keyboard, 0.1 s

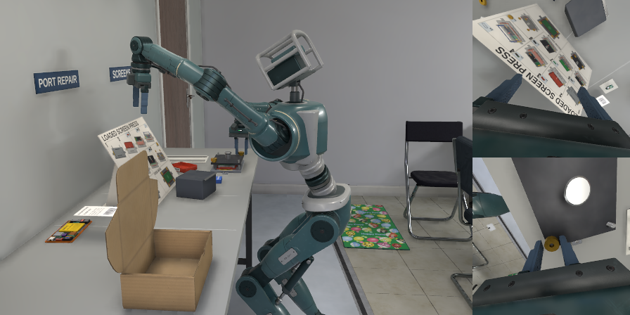R 19 445 1982, -1 100 1, -98 -1 18, 33. L -341 172 1508, -11 99 6, 42 10 -90, 110. Base. Camera 504, 0 23 97, 100 1 0

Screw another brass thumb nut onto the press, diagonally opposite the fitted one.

R> q12
